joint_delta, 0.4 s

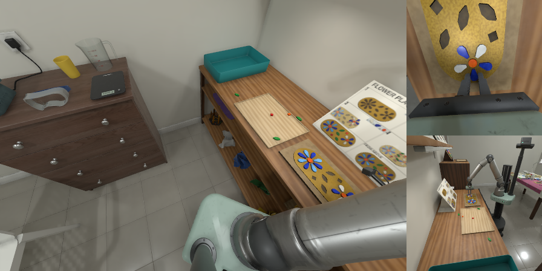R joints 46 26 -8 117 5 38 -103, 309 -358 29, 0 0 -100, 71 -70 0, 18. Torso joints 420. Base. Camera -1 177 640, 52 21 -82, 38 -93 0

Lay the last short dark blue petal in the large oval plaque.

R500500500500500500500515 B500500500
